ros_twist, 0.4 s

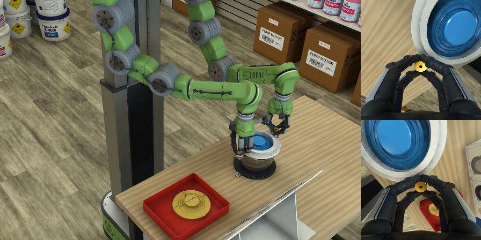R 520 42 974, 0 0 -100, 91 -41 0, 0, tips 19 -7 146, 18 5 146, -18 7 146, -18 -5 146. L 523 238 975, 0 0 -100, -75 -67 0, 0, tips 19 4 147, 18 -8 147, -18 -6 146, -18 6 146. Base. Camera 1319 -943 2049, -60 52 -60, 64 77 2

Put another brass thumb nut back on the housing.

right_twist: {linear: {x: 0.000, y: 0.000, z: -0.001}, angular: {x: 0.00, y: 0.00, z: -1.40}}
right_gripper: {position: 0.000}
right_thumb: {thumb_x: 0.000, thumb_y: 0.000, thumb_z: 0.000}
right_index: {index_x: 0.000, index_y: 0.000, index_z: 0.000}
right_middle: {middle_x: 0.000, middle_y: 0.000, middle_z: 0.000}
right_ring: {ring_x: 0.000, ring_y: 0.000, ring_z: 0.000}
left_twist: {linear: {x: 0.001, y: 0.000, z: 0.000}, angular: {x: -0.01, y: 0.00, z: -1.40}}
left_gripper: {position: 0.000}
left_thumb: {thumb_x: 0.000, thumb_y: 0.000, thumb_z: 0.000}
left_index: {index_x: 0.000, index_y: 0.000, index_z: 0.000}
left_middle: {middle_x: 0.000, middle_y: 0.000, middle_z: 0.000}
left_ring: {ring_x: 0.000, ring_y: 0.000, ring_z: 0.000}
cmd_vel: {linear: {x: 0.000, y: 0.000}, angular: {z: 0.000}}
